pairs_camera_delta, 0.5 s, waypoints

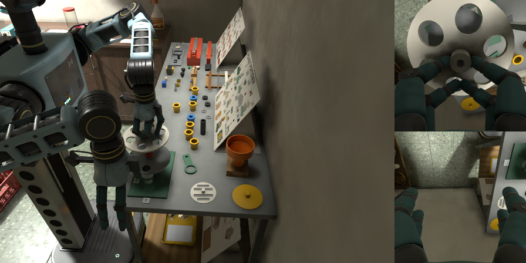R -163 143 585, 0 77 64, 6 -64 77, 112, tips 19 -66 131, 19 66 131, -19 66 131, -19 -66 131. L -150 8 856, -1 76 65, 43 -58 69, 21, tips 19 19 130, 19 -19 131, -19 -6 127, -19 6 127. Base. Camera 1631, 0 -77 -64

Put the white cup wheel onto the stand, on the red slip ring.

R: position x=+0 y=-1 z=+1 thumb thumb_x=+0 thumb_y=+0 thumb_z=+0 index index_x=+0 index_y=+0 index_z=+0 middle middle_x=+0 middle_y=+0 middle_z=+0 ring ring_x=+0 ring_y=+0 ring_z=+0 | L: position x=+0 y=+8 z=+2 rotation rx=-0.6 ry=+0.2 rz=-0.3 grip=-15 thumb thumb_x=+0 thumb_y=-13 thumb_z=-4 index index_x=+0 index_y=+20 index_z=-8 middle middle_x=+0 middle_y=+5 middle_z=-3 ring ring_x=+0 ring_y=-5 ring_z=-3 | base forward=+0 left=+0 turn_left=+0.0
